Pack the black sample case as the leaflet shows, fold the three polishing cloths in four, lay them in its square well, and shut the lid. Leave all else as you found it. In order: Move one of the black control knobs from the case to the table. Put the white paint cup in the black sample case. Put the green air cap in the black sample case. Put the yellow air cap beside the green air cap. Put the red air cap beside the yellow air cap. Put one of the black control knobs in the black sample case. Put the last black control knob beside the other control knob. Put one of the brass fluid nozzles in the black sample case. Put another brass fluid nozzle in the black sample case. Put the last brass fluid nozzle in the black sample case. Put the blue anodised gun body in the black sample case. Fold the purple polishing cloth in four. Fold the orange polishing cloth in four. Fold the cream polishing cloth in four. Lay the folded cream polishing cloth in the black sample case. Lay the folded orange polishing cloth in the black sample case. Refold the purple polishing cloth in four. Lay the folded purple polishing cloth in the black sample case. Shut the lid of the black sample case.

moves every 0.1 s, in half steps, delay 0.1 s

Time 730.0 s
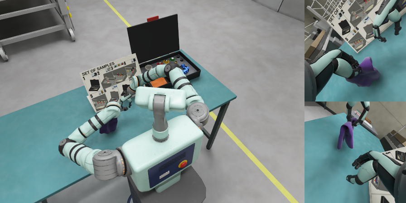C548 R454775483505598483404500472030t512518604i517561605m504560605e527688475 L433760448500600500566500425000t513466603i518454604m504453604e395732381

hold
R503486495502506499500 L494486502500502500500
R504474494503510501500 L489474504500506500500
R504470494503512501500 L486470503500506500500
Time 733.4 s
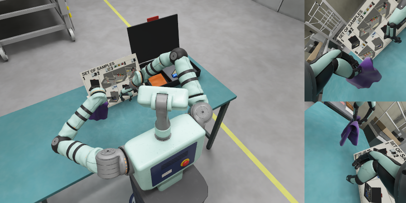C548 R458753481500599490400500507030t512518604i517561605m504560605e535661471 L422737458499600503550504413000t514466603i518454604m504453604e393721381

B502456501
B502450501
B502445500
B502441500
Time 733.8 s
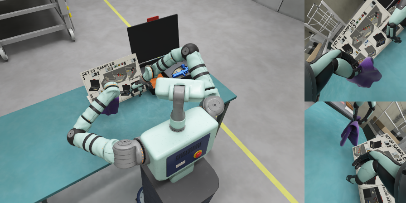C548 R474753492500599489400500507030t512518604i517561605m504560605e551661482 L438737469499600503550504414000t514466603i518454604m504453604e409721392

B502437501
B503434501
B503432500
B503431500
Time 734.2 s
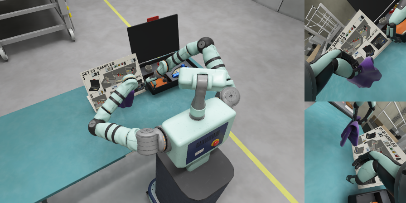C548 R495753505500599489400500506030t512518604i517561605m504560605e574661497 L459737482499600503550504414000t514466603i518454604m504453604e432721406

B503430501
B503431501
B502433500
B502436500
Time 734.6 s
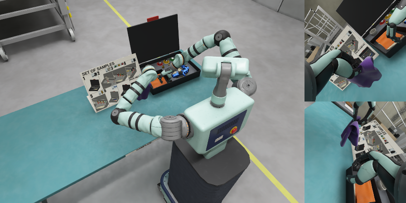C548 R524753525499599489400500506030t512518604i517561605m504560605e600661514 L488737501498600503550504414000t514466603i518454604m504453604e458721423

B503439501
B503443501
B502449500
B501455500
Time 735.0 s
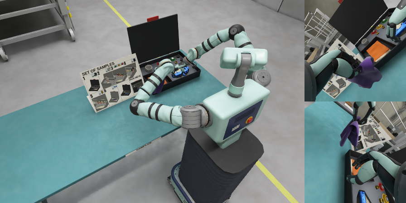C548 R544753538499599489400500506030t512518604i517561605m504560605e622661529 L508737514498600503551504414000t514466603i518454604m504453604e481721438

B501460500
R496496493502500499500 B502467500
B501475500
B501482500
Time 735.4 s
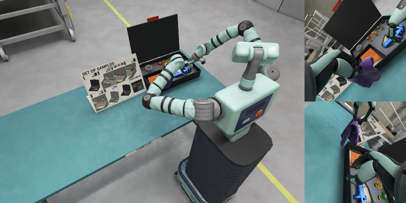C548 R562753550499599490400500506030t512518604i517561605m504560605e637661539 L526737526498600503551504414000t514466603i518454604m504453604e496721448

B501490501
hold
R498496494
hold
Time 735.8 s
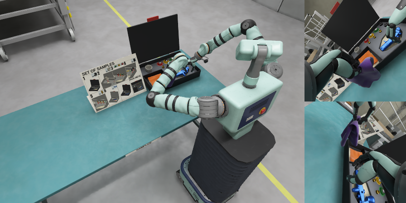C548 R566753553499599490400500506030t512518604i517561605m504560605e641661542 L530737529498600503551503414000t514466603i518454604m504453604e500721451

hold
hold
hold
hold
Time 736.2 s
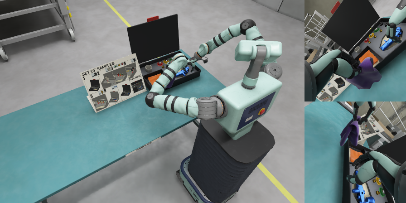C548 R565753552500599490400500506030t512518604i517561605m504560605e641661542 L529737528498600503551504414000t514466603i518454604m504453604e500721451

hold
hold
hold
hold
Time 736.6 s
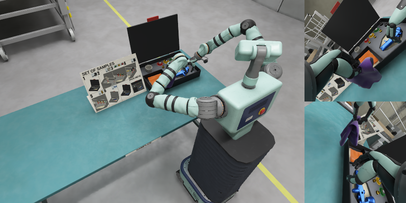C548 R565753552500599490400500506030t512518604i517561605m504560605e641661542 L529737529498600503551504414000t514466603i518454604m504453604e500721451

hold
hold
hold
hold
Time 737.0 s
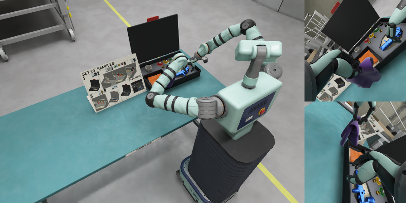C548 R565753552500599490400500506030t512518604i517561605m504560605e641661542 L529737529498600503551504414000t514466603i518454604m504453604e500721451

hold
hold
hold
hold
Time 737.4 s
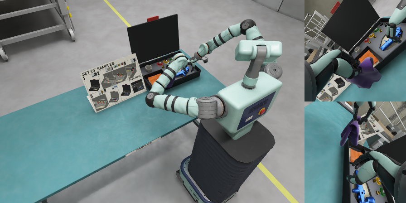C548 R565753552500599490400500506030t512518604i517561605m504560605e641661542 L529737529498600503551504414000t514466603i518454604m504453604e500721451

L493498517500502500500
L483498537500506500500
L481498544500506500500
L481498544501506502500
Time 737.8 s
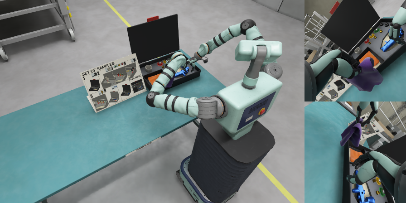C548 R565753552500599490400500506030t512518604i517561605m504560605e641661542 L527737533499600503549503413000t514466603i518454604m504453604e501721453

L481496544503508501500
L482496542502506499500
L482496542502506499500
L480498542503506501500
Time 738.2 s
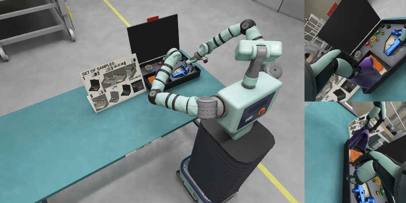C548 R565753552500599490400500506030t512518604i517561605m504560605e641661542 L522737543499600502545503411000t514466603i518454604m504453604e504722458

L481498544501506502500
L481496544501506502500
L480496542503508501500
L480498542503508501500
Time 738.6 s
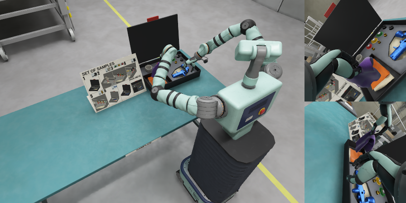C548 R565753552500599490400500506030t512518604i517561605m504560605e641661542 L517737553499600502541503409000t514466603i518454604m504453604e508720463

L480498542502506499500
L482496542502506499500
L482498542503506501500
L483502539503506501500
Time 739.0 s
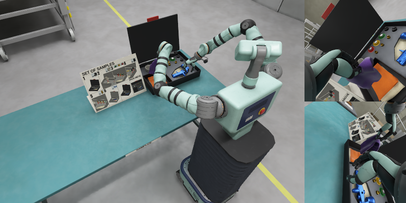C548 R565753552500599490400500506030t512518604i517561605m504560605e641661542 L513738563499600502536502407000t514466603i518454604m504453604e512717470

L487506532
L489512525501502502500
L491516518501502502500
L492518515503504501500
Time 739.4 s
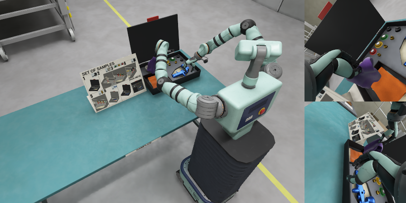C548 R565753552500599490400500506030t512518604i517561605m504560605e641661542 L509740571499600502533502406000t514466603i518454604m504453604e517714475

L492520515
L492520515
L494516515500502500500
L497512511
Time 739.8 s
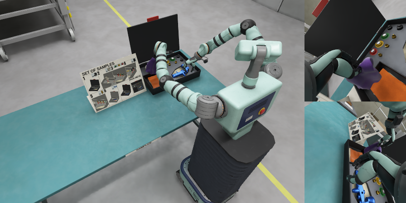C548 R565753552500599490400500506030t512518604i517561605m504560605e641661542 L507745575499600503531503405000t514466603i518454604m504453604e521714478

L498508507
L498504501
L499500498
hold
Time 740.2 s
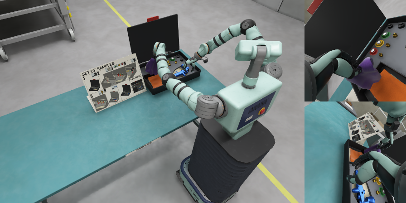C548 R565753552500599490400500506030t512518604i517561605m504560605e641661542 L506748577499600503530503405000t514466603i518454604m504453604e524712481

hold
hold
hold
L503496495
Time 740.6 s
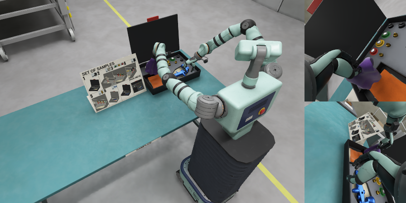C548 R565753552500599490400500506030t512518604i517561605m504560605e641661542 L505748577499600503530503405000t514466603i518454604m504453604e524712481

L504496492
hold
L503496495
hold
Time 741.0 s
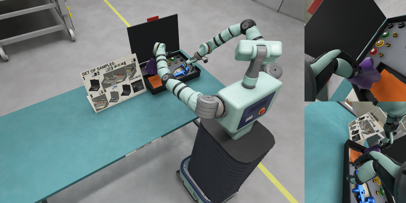C548 R565753552500599490400500506030t512518604i517561605m504560605e641661542 L506748577499600503530503405000t514466603i518454604m504453604e524713480

hold
hold
hold
hold
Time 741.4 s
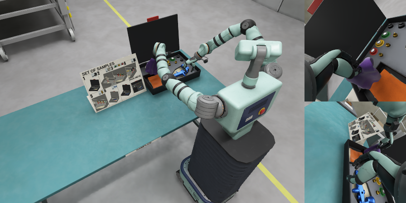C548 R565753552500599490400500506030t512518604i517561605m504560605e641661542 L506748577499600503530503405000t514466603i518454604m504453604e524712481

hold
hold
hold
hold
L502506493
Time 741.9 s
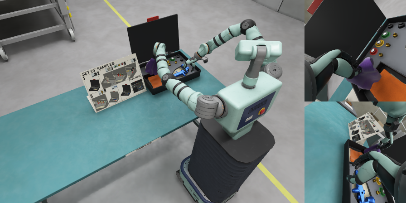C548 R565753552500599490400500506030t512518604i517561605m504560605e641661542 L506748577499600503530503405000t514466603i518454604m504453604e524712481

L504518488
L506522487502502499500
L504520488
L504522488500500500500
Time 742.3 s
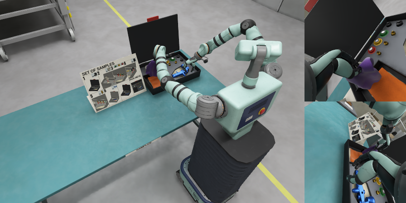C548 R565753552500599490400500506030t512518604i517561605m504560605e641661542 L506752576499600503530503405000t514466603i518454604m504453604e522716479

L506522485497500499500
L508522485497500499500
L506522485497500499500
L506522485497500499500
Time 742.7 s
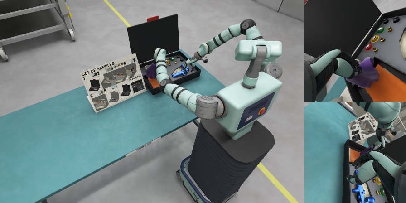C548 R565753552500599490400500506030t512518604i517561605m504560605e641661542 L507759573500600502529502404000t514466603i518454604m504453604e521720477

L505522484496500499500
L506522481493500498500
L508520480493500498500
L508520480493500498500
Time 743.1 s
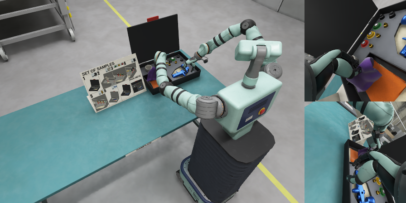C548 R565753552500599490400500506030t512518604i517561605m504560605e641661542 L508764570501600498530498404000t514466603i518454604m504453604e521723475

L508518480491498497500
L508518479491498497500
L508518479491500497500
L508518479491500497500
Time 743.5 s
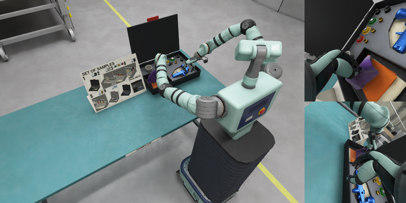C548 R565753552500599490400500506030t512518604i517561605m504560605e641661542 L510768566503600492530492405000t514466603i518454604m504453604e520726473

L508518479493498498500
L508514479493498498500
L509512476491500497500
L508512474492500496500
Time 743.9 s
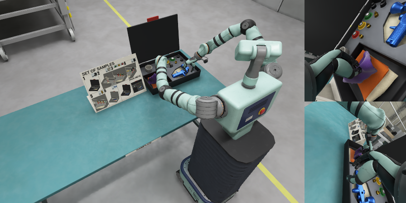C548 R565753552500599490400500506030t512518604i517561605m504560605e641661542 L511773561505599485531484406000t514466603i518454604m504453604e520728472

L508512474493498498500
L508512474493498498500
L506512475493500498500
L507510477493500498500
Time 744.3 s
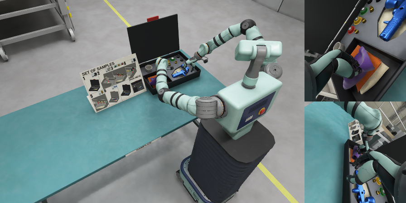C548 R565753552500599490400500506030t512518604i517561605m504560605e641661542 L513777556507598480531479407000t514466603i518454604m504453604e518731469

L506508481493498498500
L506504487495498497500
L505500490
hold
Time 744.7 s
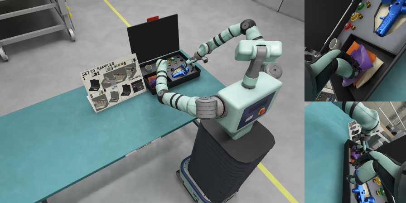C548 R565753552500599490400500506030t512518604i517561605m504560605e641661542 L514779552509597476532475409000t514466603i518454604m504453604e518733467

hold
L501498497
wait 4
L502496499
hold
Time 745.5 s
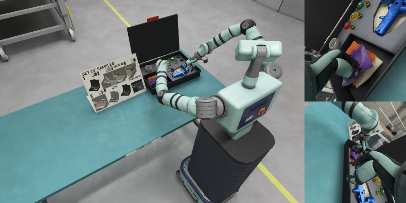C548 R565753552500599490400500506030t512518604i517561605m504560605e641661542 L514779552509597476532474409000t514466603i518454604m504453604e518733467

hold
L501478502503500501500
L500460506508500504500
L498456507510500505500
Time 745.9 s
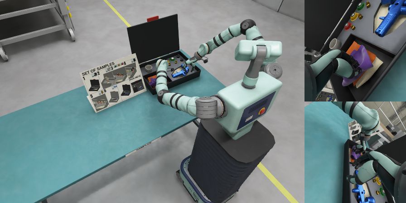C548 R565753552500599490400500506030t512518604i517561605m504560605e641661542 L514779552508597476532475409000t514466603i518454604m504453604e518733467

L497456505509500503500
L500454506509500503500
L500454506509500503500
L499454504509500503500
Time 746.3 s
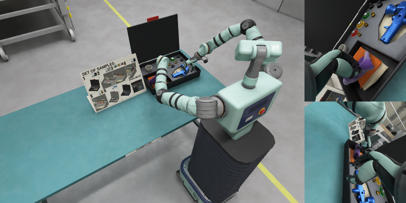C548 R565753552500599490400500506030t512518604i517561605m504560605e641661542 L514770555505598483532482407000t514466603i518454604m504453604e515730466

L501454504509498503500
L503454503509498501500
L503452501507498502500
L503452501508498504500e490480501
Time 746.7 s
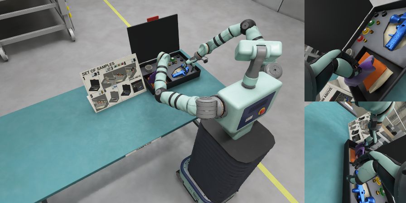C548 R565753552500599490400500506030t512518604i517561605m504560605e641661542 L513759557503600491534491406000t514466603i518454604m504453604e513728466

L503452501509498503500
L504454499509498503500
R504496501 L504454499508498504500
R509498503 L507458496505498503500
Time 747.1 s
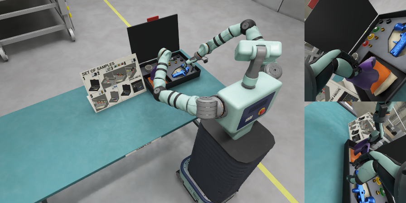C548 R565753552500599490400500506030t512518604i517561605m504560605e641661542 L513749557501600498535498407000t514466603i518454604m504453604e511724465

R512500504502498499500 L512462492504496501500
R515502506 L513464489
R515502508501498502500 L515466489503498501500
R516500510501496502500 L517468488503496501500
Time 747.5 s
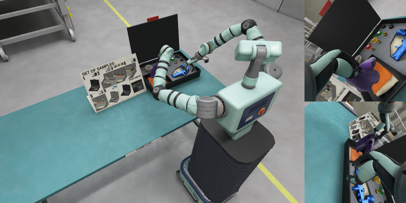C548 R567754554500600491400500505030t512518604i517561605m504560605e643661543 L515741556499600501537501407000t514466603i518454604m504453604e510722465

R518500509502496499500 L518472485
R521500512 L524480484500498500500
R521502514502498499500 L530488482500496500500
R525502517 L534492480
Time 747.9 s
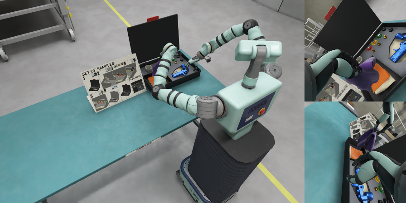C548 R571754556500600491400500503030t512518604i517561605m504560605e647662545 L519736554499600503539503408000t514466603i518454604m504453604e509720465

R527500518500498500500 L535494480500496500500
R525502517500496500500 L535496480
R525502517502496499500 L535496480500498500500
R525502517 L535496480500496500500
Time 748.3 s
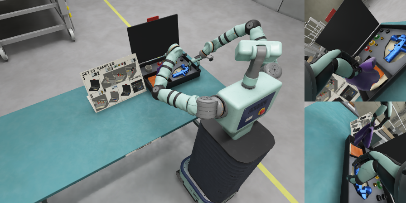C548 R576755560500600492400500501030t512518604i517561605m504560605e651664547 L526735550498600503542504409000t514466603i518454604m504453604e509721465

R525502517502498499500 L535496480
R524500515 L532496481499498498500
R519498513501498502500 L525496486500498500500
R513500508 L519496487500498500500
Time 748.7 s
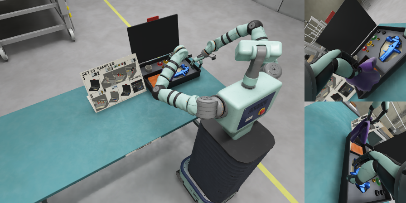C548 R582756565500600493400500499030t512518604i517561605m504560605e656665548 L534735546498600503544504410000t514466603i518454604m504453604e509721465

R510500505 L514496491
hold
hold
hold
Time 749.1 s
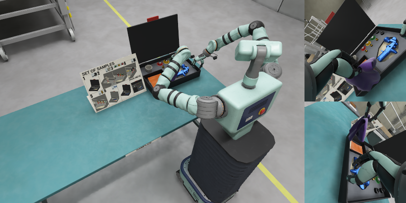C548 R584757567500600493400499498030t512518604i517561605m504560605e658667549 L537734545498600503545504411000t514466603i518454604m504453604e510721465

hold
hold
L501496497
hold
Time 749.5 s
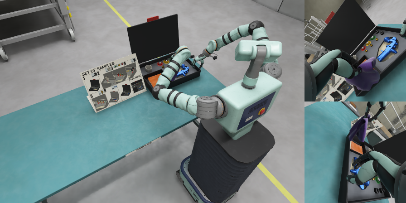C548 R584757567500600493400500498030t512518604i517561605m504560605e658667549 L537734545498600503545504411000t514466603i518454604m504453604e510721465

hold
B496501500
B484503500
B471505499
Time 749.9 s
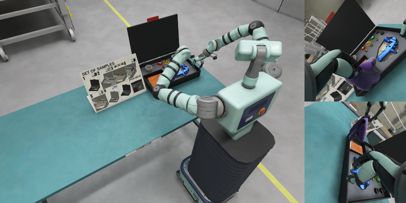C548 R584757567500600493400500498030t512518604i517561605m504560605e658667548 L537735544498600503545503411000t514466603i518454604m504453604e510721465

B465505499
B469505499
L503496495500498500500 B482503500
hold
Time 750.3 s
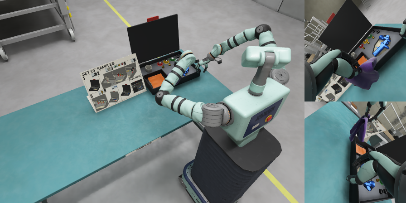C548 R590756552499600494400499498030t512518604i517561605m504560605e664666535 L544733530498600504545505411000t514466603i518454604m504453604e515720452

hold
hold
hold
hold
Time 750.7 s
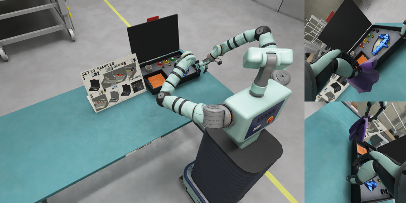C548 R589758554500600492400500498030t512518604i517561605m504560605e664667534 L542736532499600502546503411000t514466603i518454604m504453604e516721452

hold
L502494493
hold
hold
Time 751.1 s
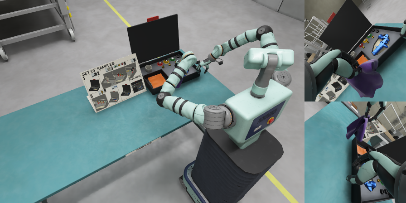C548 R590756551499600493400499498030t512518604i517561605m504560605e664666534 L544734529498600503546504411000t514466603i518454604m504453604e515720451

hold
hold
hold
hold
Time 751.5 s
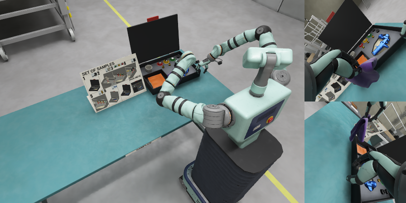C548 R590757553500600493400500498030t512518604i517561605m504560605e664667534 L543735531498600503546503411000t514466603i518454604m504453604e515721451

hold
hold
hold
hold
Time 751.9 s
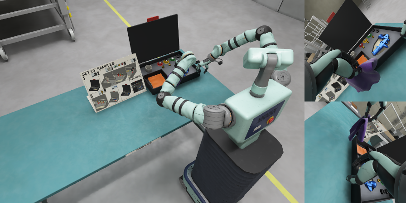C548 R590757552500600493400500498030t512518604i517561605m504560605e664667534 L543734530498600503546504411000t514466603i518454604m504453604e515720451

hold
hold
hold
hold
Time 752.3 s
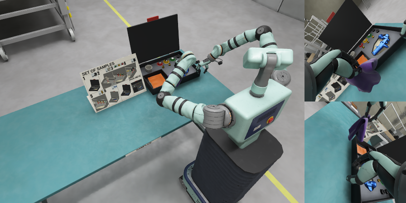C548 R590757552500600493400500498030t512518604i517561605m504560605e664667534 L543734530498600503546503411000t514466603i518454604m504453604e515720451

hold
hold
hold
L501514497503500501500
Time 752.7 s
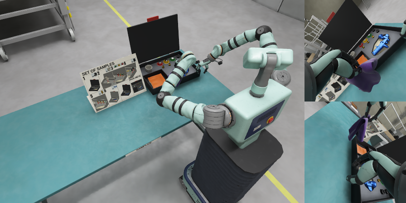C548 R590757553500600493400500498030t512518604i517561605m504560605e664667534 L543734530498600503546503411000t514466603i518454604m504453604e515720451

L502534499
L503540501505500503500
L501538502
L500540500504500501500
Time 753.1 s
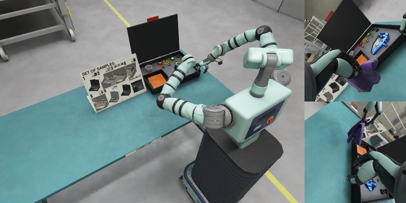C548 R590757553500600493400500498030t512518604i517561605m504560605e664667534 L543741531497600505546506411000t514466603i518454604m504453604e516725450

L502540499505500503500
L504538499505500503500
L505536496505500503500
L507530489
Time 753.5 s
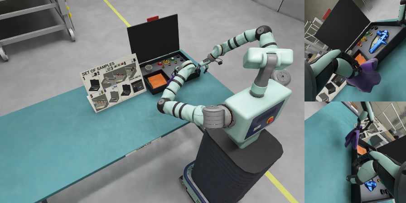C548 R590757553500600493400500498030t512518604i517561605m504560605e664667534 L544750532496600508546509411000t514466603i518454604m504453604e517731447

L511526482504500501500
L513522477505500503500
L515520474
L516516472503500501500
